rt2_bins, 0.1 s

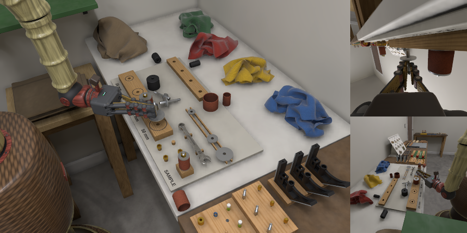R 498 -18 93, 71 -71 0, 71 71 2, 7. Base. Camera 310 -681 705, 27 67 -69, 90 -43 -7

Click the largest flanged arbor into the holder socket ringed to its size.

0 128 127 127 127 129 129 255 128 128 128
